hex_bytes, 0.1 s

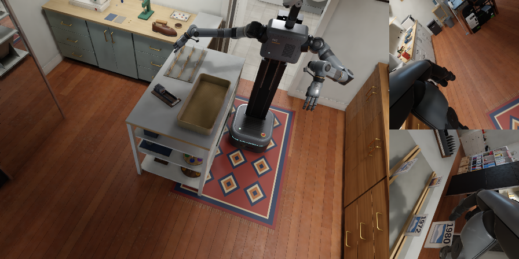R -76 1453 1970, -51 82 26, -52 -5 -85, 29, tips 16 15 124, 26 77 125, 6 44 70, -13 41 63. L 765 1203 1168, 0 100 0, 29 0 96, 96, tips 17 13 122, 29 -106 123, 6 -107 125, -18 -107 121. Base. Camera 1583, 4 79 61, 100 -6 0

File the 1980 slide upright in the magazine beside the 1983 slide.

8509107CA83680281ED97800800800800800800800800800800800800800800800800800800000800800800800800800800800800800800800800800800
